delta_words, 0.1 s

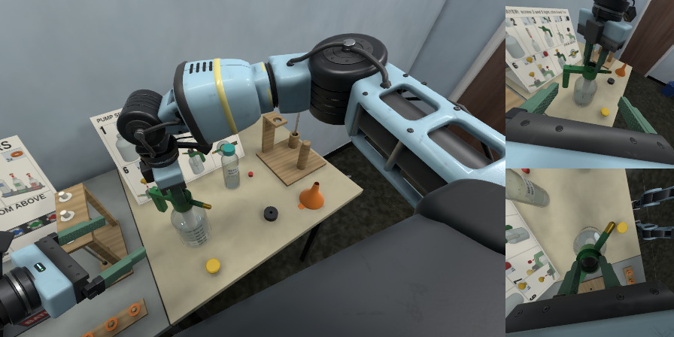R -173 415 303, 0 100 1, 43 1 -90, 35. L -251 385 178, 49 41 77, 85 -1 -53, 110. Base. Head -24 47. Camera 1385, 0 74 68, 100 0 0

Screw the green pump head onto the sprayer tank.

R down 1 tipaway 1 cw 3 open 13 L right 0 E500500
